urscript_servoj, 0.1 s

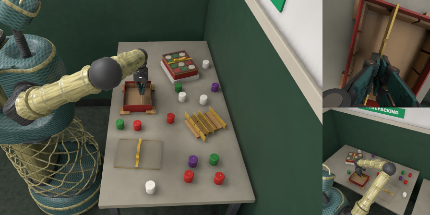R joints 125 14 61 115 -64 -61 -9, 575 105 72, 1 0 -100, -100 -7 -1, 2. Torso joints 512. Base. Camera 698 -1057 1098, -1 71 -71, 100 2 1
servoj([2.1876, 0.2494, 1.0616, 2.0016, -1.1165, -1.0637, -0.1578])
rq_move(250)
set_torso([0.512])
set_base([0.000, 0.000, 0.0000])

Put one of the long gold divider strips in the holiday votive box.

servoj([2.1774, 0.2371, 1.0508, 1.9989, -1.1289, -1.0613, -0.1497])
rq_move(255)
